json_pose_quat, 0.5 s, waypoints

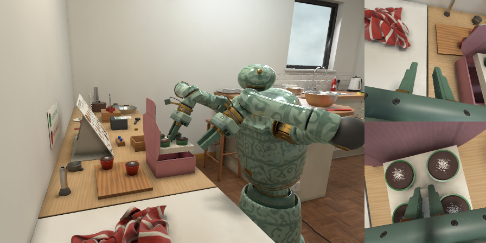R 598 -6 140, 46 0 -89, 1 -100 1, 13. L 574 269 195, 74 -10 -67, -13 -99 0, 30. Base. Camera 908 947 448, -35 -91 -23, -94 35 3
{"right": {"position": [0.598, -0.006, 0.140], "rotation": [0.001, 0.971, 0.007, 0.238], "gripper": 0.013}, "left": {"position": [0.574, 0.269, 0.195], "rotation": [0.028, 0.912, -0.059, 0.405], "gripper": 0.030}, "base": [0.000, 0.000, 0.000]}

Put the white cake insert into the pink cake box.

{"right": {"position": [0.601, 0.003, 0.074], "rotation": [0.000, 0.970, 0.006, 0.241], "gripper": 0.010}}
